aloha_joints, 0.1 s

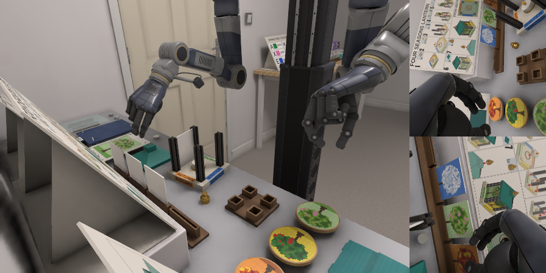R joints -33 1 31 109 0 -64 -39, 481 -200 933, 26 -37 -89, 84 55 2, 22, tips 15 28 125, 24 65 126, 6 66 126, -10 40 65, -21 39 59. L joints 7 -15 26 129 45 -83 -85, 360 259 986, 42 22 -88, -58 81 -8, 22, tips 15 -28 124, 23 -65 125, 6 -65 125, -10 -40 66, -21 -39 60. Torso joints 684. Base. Camera 814 391 1204, -63 -65 -42, -69 72 -6
[0.119, -0.266, 0.457, 2.258, 0.789, -1.450, -1.490, 0.23, 0.015, -0.028, 0.124, 0.023, -0.065, 0.125, 0.006, -0.065, 0.125, -0.010, -0.040, 0.066, -0.021, -0.039, 0.060, -0.583, 0.011, 0.537, 1.902, 0.000, -1.119, -0.688, 0.23, 0.015, 0.028, 0.125, 0.024, 0.065, 0.126, 0.006, 0.066, 0.126, -0.010, 0.040, 0.065, -0.021, 0.039, 0.059, 0.684, 0.000, 0.000, 0.000]

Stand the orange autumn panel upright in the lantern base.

[0.119, -0.265, 0.458, 2.258, 0.789, -1.450, -1.490, 0.23, 0.015, -0.029, 0.125, 0.023, -0.066, 0.125, 0.006, -0.066, 0.125, -0.010, -0.040, 0.067, -0.021, -0.039, 0.060, -0.587, 0.151, 0.529, 1.770, -0.280, -1.142, -0.414, 0.23, 0.015, 0.029, 0.125, 0.024, 0.065, 0.126, 0.006, 0.066, 0.126, -0.010, 0.040, 0.066, -0.021, 0.039, 0.059, 0.684, 0.000, 0.000, 0.000]
